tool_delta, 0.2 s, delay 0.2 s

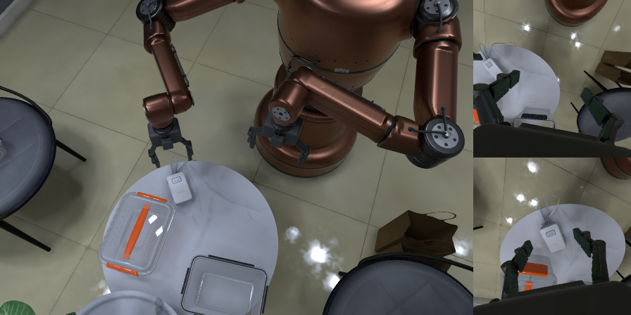R -204 1157 567, 4 99 -13, 97 -1 25, 100. L 131 995 509, 0 100 0, 93 0 -37, 138. Camera 1293, 1 90 45, 100 -1 0

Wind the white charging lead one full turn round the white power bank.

R473489547499495486500 L500500500500500500500
